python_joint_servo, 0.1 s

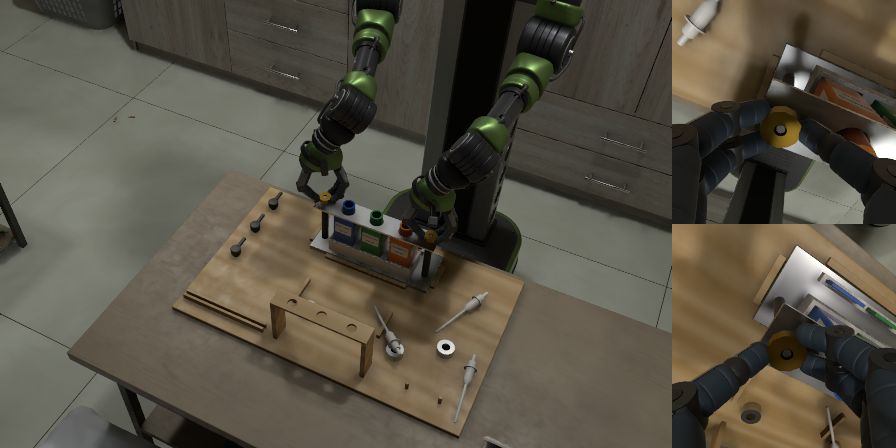R joints -16 20 68 -35 -75 -107, 605 -129 160, -3 5 -100, -61 79 6, 17, tips 0 -18 144, 12 16 146, -12 17 146. L joints -5 21 67 35 -75 107, 604 120 158, -2 6 -100, 29 -95 -6, 17, tips 0 17 143, 12 -18 146, -12 -16 145. Torso joints 835. Base. Camera 1626 398 1298, -61 -30 -73, -45 89 1
right.servo_j([-0.272, 0.351, 1.185, -0.608, -1.310, -1.861])
right.gripper.move(0.017)
right.move_thumb(0.000, -0.018, 0.144)
right.move_index(0.012, 0.016, 0.146)
right.move_middle(-0.012, 0.017, 0.146)
left.servo_j([-0.093, 0.358, 1.169, 0.605, -1.305, 1.865])
left.gripper.move(0.017)
left.move_thumb(0.000, 0.017, 0.143)
left.move_index(0.012, -0.018, 0.146)
left.move_middle(-0.012, -0.016, 0.145)
torso.move(0.835)
base.move(0.000, 0.000, 0.000)

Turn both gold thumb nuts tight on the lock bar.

right.servo_j([-0.279, 0.459, 1.016, -0.626, -1.605, -1.351])
right.gripper.move(0.002)
right.move_thumb(0.000, -0.009, 0.141)
right.move_index(0.012, 0.010, 0.144)
right.move_middle(-0.012, 0.010, 0.143)
left.servo_j([-0.083, 0.470, 0.997, 0.632, -1.610, 1.347])
left.gripper.move(0.002)
left.move_thumb(0.000, 0.001, 0.137)
left.move_index(0.012, -0.002, 0.140)
left.move_middle(-0.012, -0.004, 0.141)
